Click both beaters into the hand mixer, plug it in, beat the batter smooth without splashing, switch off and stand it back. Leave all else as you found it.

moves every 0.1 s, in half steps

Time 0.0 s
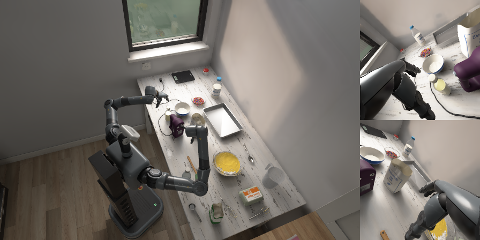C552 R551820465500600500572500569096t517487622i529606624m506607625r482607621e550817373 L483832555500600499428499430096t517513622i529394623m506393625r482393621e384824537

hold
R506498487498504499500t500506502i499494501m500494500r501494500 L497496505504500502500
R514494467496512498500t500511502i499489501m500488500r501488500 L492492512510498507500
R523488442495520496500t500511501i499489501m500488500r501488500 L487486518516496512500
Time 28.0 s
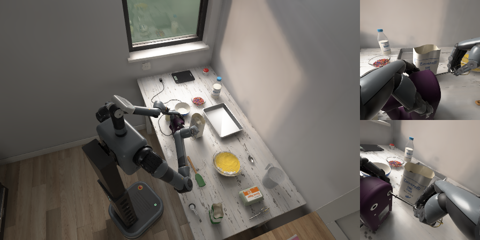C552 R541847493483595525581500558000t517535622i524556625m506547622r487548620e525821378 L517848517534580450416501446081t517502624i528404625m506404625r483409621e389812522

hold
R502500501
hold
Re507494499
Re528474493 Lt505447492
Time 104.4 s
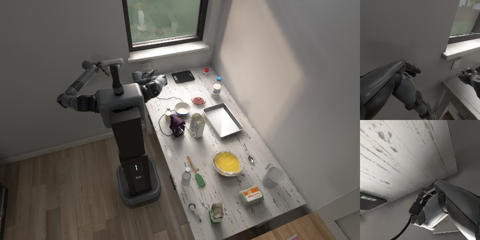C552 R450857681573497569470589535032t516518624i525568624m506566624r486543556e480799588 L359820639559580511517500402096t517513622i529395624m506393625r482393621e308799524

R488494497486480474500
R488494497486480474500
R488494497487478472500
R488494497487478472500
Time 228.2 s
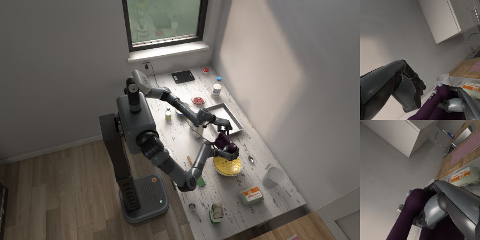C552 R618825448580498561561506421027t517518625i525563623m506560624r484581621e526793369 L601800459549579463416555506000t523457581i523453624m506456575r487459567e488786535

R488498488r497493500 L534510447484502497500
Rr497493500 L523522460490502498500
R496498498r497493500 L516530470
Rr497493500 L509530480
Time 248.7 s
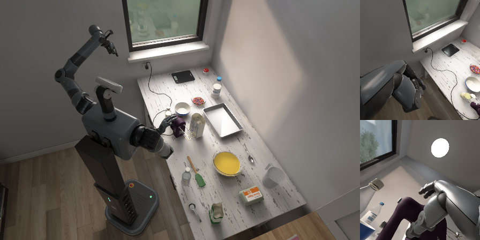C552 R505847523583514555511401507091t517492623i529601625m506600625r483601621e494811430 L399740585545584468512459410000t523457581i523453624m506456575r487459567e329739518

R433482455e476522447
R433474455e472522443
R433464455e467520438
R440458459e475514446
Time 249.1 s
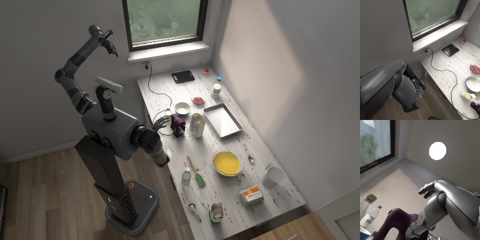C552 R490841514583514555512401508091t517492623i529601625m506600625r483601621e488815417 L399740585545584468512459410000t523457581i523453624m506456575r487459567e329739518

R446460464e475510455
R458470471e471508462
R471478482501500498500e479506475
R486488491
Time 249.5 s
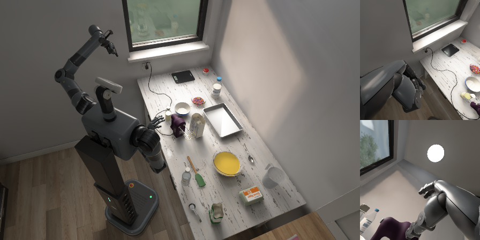C552 R482834508583513555511401507091t517492623i529601625m506600625r483601621e483817408 L399740584545584468512459410000t523457581i523453624m506456575r487459567e329739518

hold
hold
hold
hold
hold
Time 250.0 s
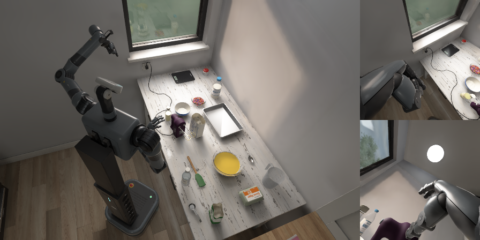C552 R482834508583513555511401507091t517492623i529601625m506600625r483601621e483817408 L399740585545584468512459410000t523457581i523453624m506456575r487459567e329739518

hold
hold
hold
hold
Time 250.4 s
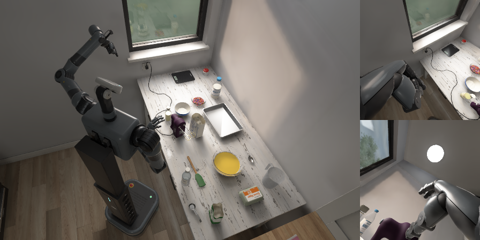C552 R482834508583513555511401507091t517492623i529601625m506600625r483601621e483817408 L399740585545584468512459410000t523457581i523453624m506456575r487459567e329739518

hold
hold
hold
hold
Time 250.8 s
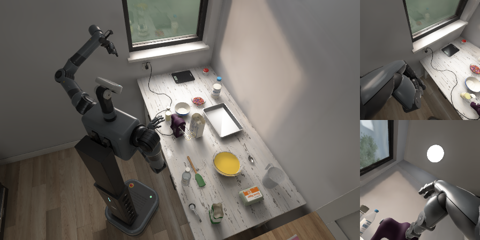C552 R482834508583513555511401507091t517492623i529601625m506600625r483601621e483817408 L399740585545584468512459410000t523457581i523453624m506456575r487459567e329739518

done
